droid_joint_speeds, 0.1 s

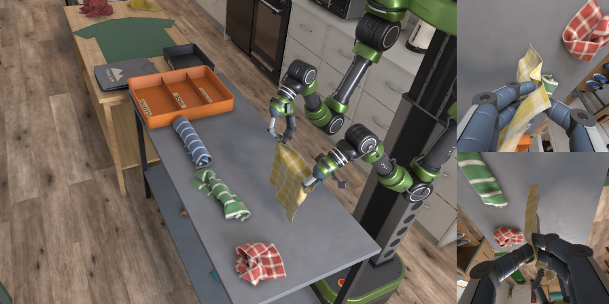R joints -10 18 131 6 -100 -154, 530 -77 285, 9 37 -92, -99 8 -7, 0, tips 0 -2 141, 12 4 143, -12 6 144. L joints -14 5 132 -11 -84 -145, 528 98 220, 26 -28 -92, 93 32 17, 0, tips 0 2 140, 12 -5 144, -12 -4 144. Torso joints 658. Base. Camera 1146 742 1083, -34 -67 -65, -91 41 5

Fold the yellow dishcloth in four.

[0.05, 0.04, -0.02, 0.03, 0.03, -0.03, 1.00, 0.000, 0.000, 0.000, 0.000, 0.000, 0.000, 0.000, 0.000, 0.000, 0.02, 0.40, -0.04, 0.06, -0.48, -0.47, 1.00, 0.000, 0.000, 0.000, 0.000, 0.000, 0.000, 0.000, 0.000, 0.000, 0.000, 0.000, 0.000, 0.00]
